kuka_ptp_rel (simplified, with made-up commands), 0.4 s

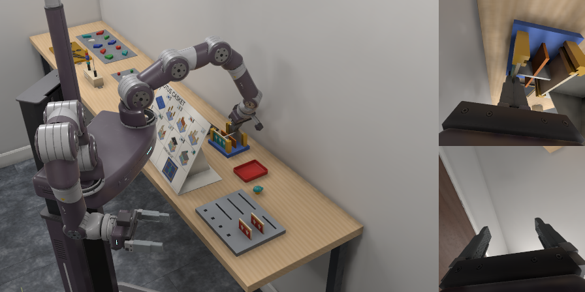R joints 62 21 45 125 -76 -89 -8, 369 -309 276, 97 24 -7, -24 97 5, 94. L joints 44 63 7 84 130 -43 -38, 291 573 59, -42 32 -85, -60 -80 0, 4. Torso joints 839. Base. Camera 864 -1217 1238, -28 78 -56, 95 32 -2

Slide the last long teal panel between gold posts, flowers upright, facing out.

L: PTP_REL {A1 0.01, A2 -0.01, A3 0.04, A4 0.01, A5 -0.17, A6 0.04, A7 0.16}
L: GRIP(19.7)
